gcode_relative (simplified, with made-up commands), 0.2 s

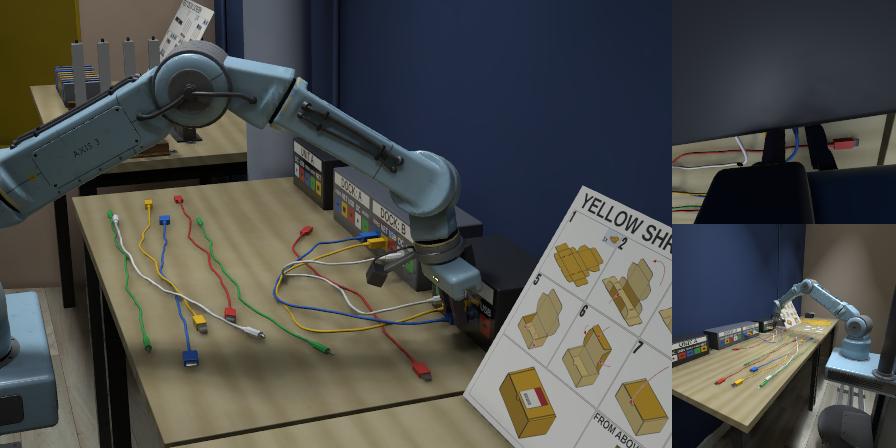R 717 -218 49, 25 0 -97, 0 -100 0, 19. Base. Camera 127 -1364 608, 32 89 -32, 94 -34 0

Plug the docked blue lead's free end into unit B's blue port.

G91 G1 X5.9 Y0.1 Z0.1 A0.1 B-0.5 C0.0 S0.0
